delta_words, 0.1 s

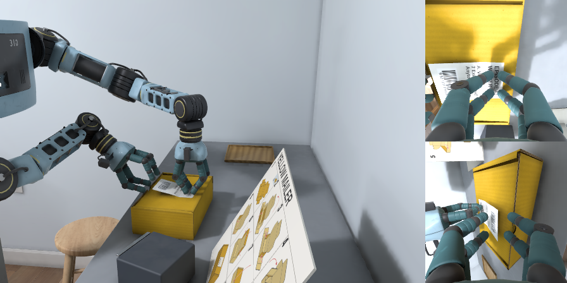R -174 393 955, 77 62 -14, -61 79 12, 31, tips 19 -21 131, 19 26 131, -19 21 131, -19 -21 131. L -56 410 946, 0 100 -1, 98 0 -19, 5, tips 18 10 131, 19 -11 132, -19 -11 132, -19 10 131. Base. Camera 501, 0 28 96, 100 0 0

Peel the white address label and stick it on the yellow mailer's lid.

R left 22 up 5 near 52 tipaway 0 close 4t500500500i500496500m500501500r500499500 L left 3 up 8 away 2 open 2t500502501i500500501m500500500r500502501 B500500500
